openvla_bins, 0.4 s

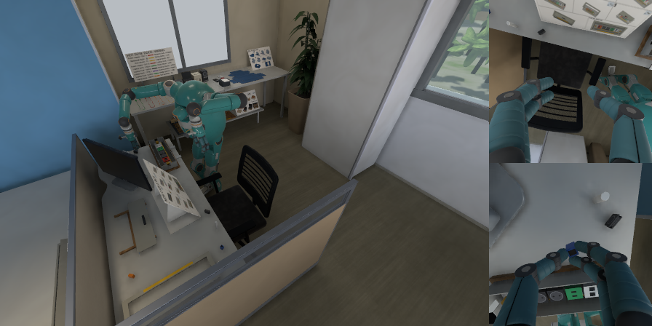R -857 -117 1610, 1 76 66, -42 -59 69, 3, tips 0 -11 145, 12 14 146, -12 4 145. L -247 -90 1168, 2 75 66, -67 -47 57, 51, tips 0 35 146, 12 -33 147, -12 -34 146. Base. Camera 1815, -3 -75 -66

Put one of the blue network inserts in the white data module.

185 93 165 128 135 134 0 128 128 128 128 128 128 128 128 128 128 128 128 128 128 128 104 128 128 128 128 128 128 128 128 128 128 128 128
